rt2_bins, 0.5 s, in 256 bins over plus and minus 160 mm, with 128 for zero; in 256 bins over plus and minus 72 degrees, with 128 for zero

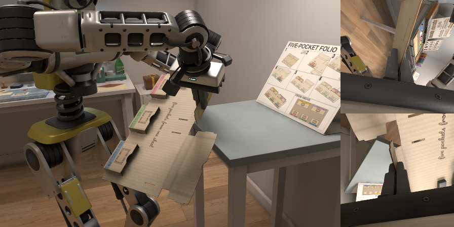R 491 7 991, -19 51 -84, -98 -15 13, 1. L 378 110 1005, 5 -85 -52, 2 -52 85, 1. Camera 817 -555 1191, -57 75 -33, 81 59 -6

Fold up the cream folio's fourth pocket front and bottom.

0 105 100 170 127 141 135 254 128 128 128 150 63 76 255
